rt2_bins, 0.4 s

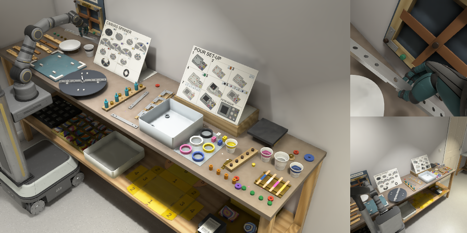R 628 100 961, -2 16 -99, 99 16 0, 18, tips 13 23 105, 21 53 106, 5 53 105. Base. Camera -923 -2128 2248, 59 52 -61, 66 -75 -1

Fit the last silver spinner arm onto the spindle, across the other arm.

0 128 128 129 128 128 128 245 128 128 128 128 128 128 128 128 128 128 128 128
